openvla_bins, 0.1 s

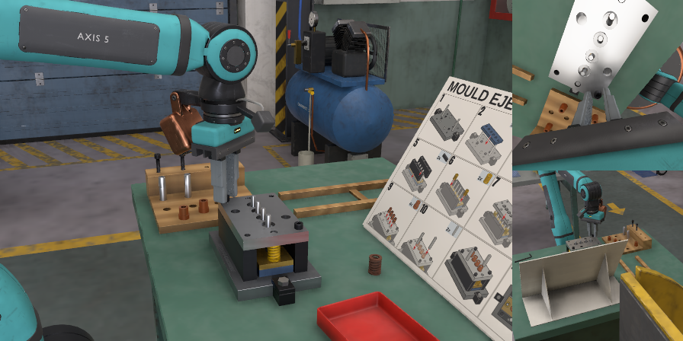R -50 34 885, 0 94 34, -51 29 -81, 21. Camera 431, -1 -94 -34

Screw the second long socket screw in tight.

128 128 128 128 88 114 48
